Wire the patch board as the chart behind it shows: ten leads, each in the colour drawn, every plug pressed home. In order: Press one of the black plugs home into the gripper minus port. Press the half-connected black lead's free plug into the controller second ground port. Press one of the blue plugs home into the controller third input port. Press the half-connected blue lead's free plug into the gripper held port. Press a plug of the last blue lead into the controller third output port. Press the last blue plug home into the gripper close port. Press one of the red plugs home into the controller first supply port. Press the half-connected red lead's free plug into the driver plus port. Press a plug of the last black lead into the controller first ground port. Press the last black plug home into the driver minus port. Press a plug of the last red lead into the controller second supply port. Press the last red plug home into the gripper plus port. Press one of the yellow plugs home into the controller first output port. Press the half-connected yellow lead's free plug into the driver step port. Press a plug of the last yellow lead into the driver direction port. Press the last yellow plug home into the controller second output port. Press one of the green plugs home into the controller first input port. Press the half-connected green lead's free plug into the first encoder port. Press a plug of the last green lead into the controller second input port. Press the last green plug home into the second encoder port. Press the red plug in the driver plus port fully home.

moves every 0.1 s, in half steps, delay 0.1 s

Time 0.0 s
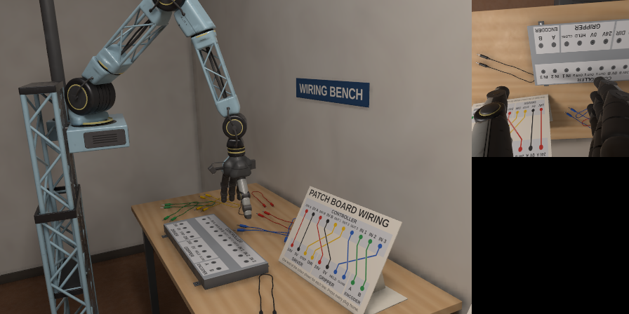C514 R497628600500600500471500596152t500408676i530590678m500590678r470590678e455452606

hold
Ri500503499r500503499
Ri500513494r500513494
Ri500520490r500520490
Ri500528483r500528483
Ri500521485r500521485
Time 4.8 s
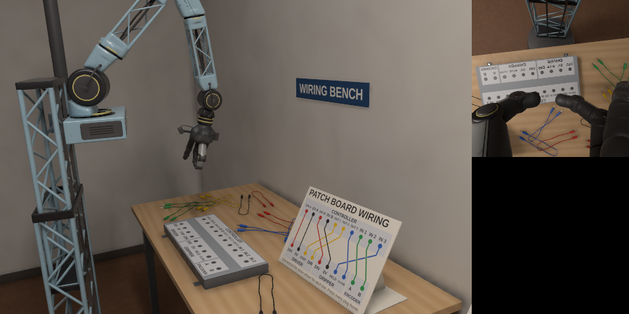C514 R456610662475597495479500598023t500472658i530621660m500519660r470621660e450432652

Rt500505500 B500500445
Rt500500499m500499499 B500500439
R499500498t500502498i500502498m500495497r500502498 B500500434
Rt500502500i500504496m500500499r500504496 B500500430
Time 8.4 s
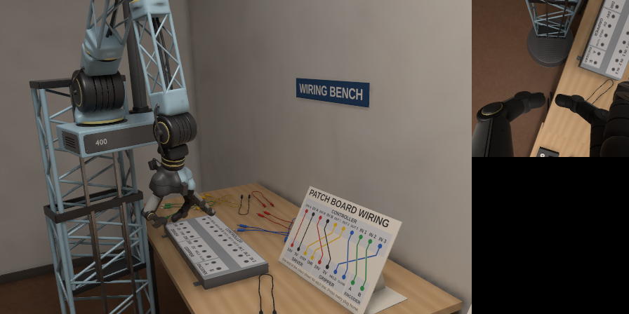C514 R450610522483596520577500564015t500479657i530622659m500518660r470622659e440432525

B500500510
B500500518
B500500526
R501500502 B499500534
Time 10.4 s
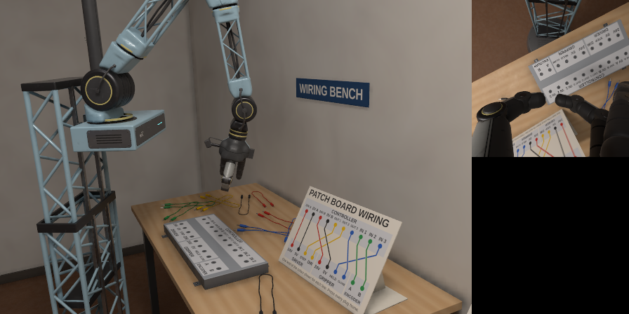C514 R487610597474597502508500600015t500479657i530622659m500518660r470622659e479432591

B500500575
B500500571
B500500567
B500500562
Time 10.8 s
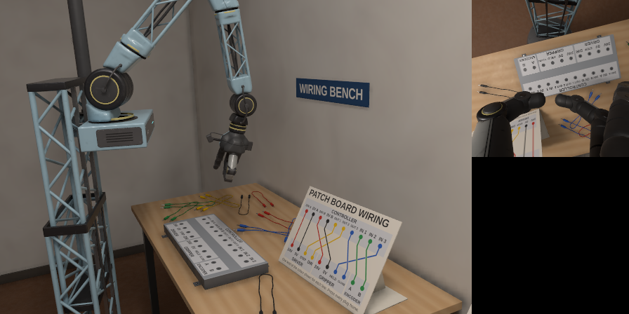C514 R486610620474597496486500599015t500479657i530622659m500518660r470622659e479432613

B500500557
B500500552
B500500546
B500500539
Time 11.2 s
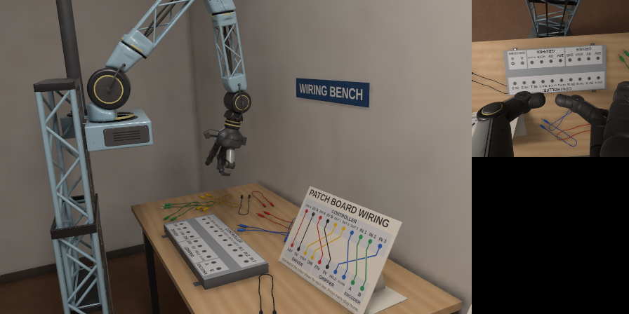C514 R482610638475597492470500595015t500479657i530622659m500518660r470622659e476432630

B500500532
R501500497 B500500525
B500500518
R501500497 B500500510
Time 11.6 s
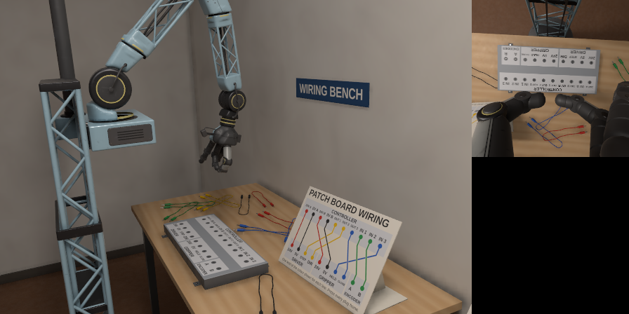C514 R478610648476597490460500592015t500479657i530622659m500518660r470622659e473432639

hold
hold
hold
hold
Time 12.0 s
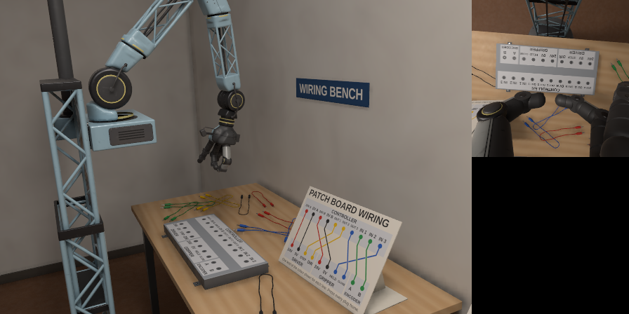C514 R478610650476597489459500591015t500479657i530622659m500518660r470622659e473432640

R505512487499496503500
R512528468500492504500
R522546445499486507500
R527560427498482510500
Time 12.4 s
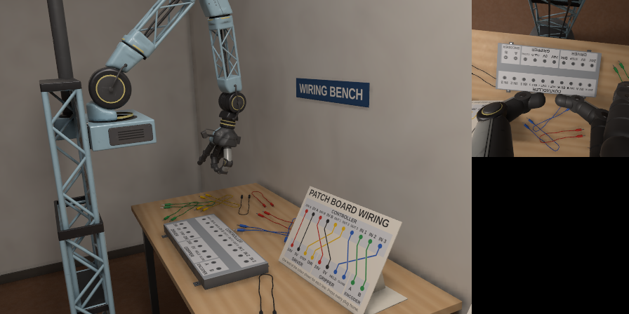C514 R479614645475596488455499589015t500479657i530622659m500518660r470622659e479437638

R532570412496478511500
R537574403496474511500
R538572396494472511500
R538568396492472512500
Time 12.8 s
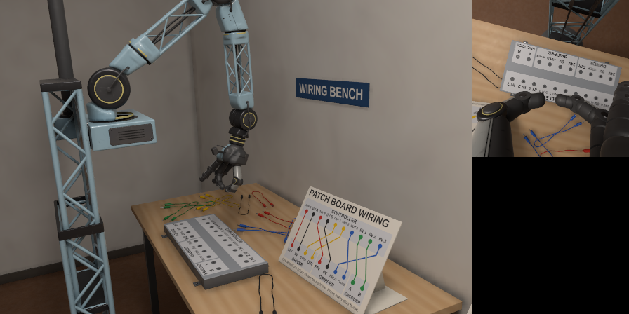C514 R485627629470594482443497582015t500479657i530622659m500518660r470622659e491448634

R539562394492470512500e551574491
R540554391491468510500e543570492
R543546388490468511500e536566493
R543540383488468512500
